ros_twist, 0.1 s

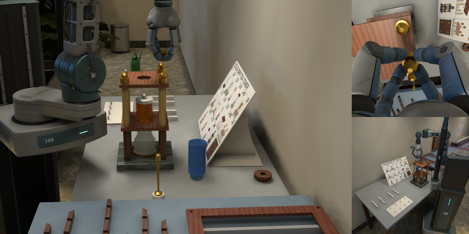R 171 400 1089, 0 0 -100, 100 4 0, 21, tips 0 -21 156, 20 0 156, 0 19 156, -20 0 156. Base. Camera 1445 -501 1459, -75 56 -35, 60 80 0

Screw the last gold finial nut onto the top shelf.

twist: {linear: {x: -0.201, y: -0.123, z: 0.022}, angular: {x: 0.01, y: 0.01, z: 0.11}}
gripper: {position: 0.006}
thumb: {thumb_x: 0.000, thumb_y: 0.000, thumb_z: 0.000}
index: {index_x: 0.000, index_y: 0.000, index_z: 0.000}
middle: {middle_x: 0.000, middle_y: 0.000, middle_z: 0.000}
ring: {ring_x: 0.000, ring_y: 0.000, ring_z: 0.000}
cmd_vel: {linear: {x: 0.000, y: 0.000}, angular: {z: 0.00}}
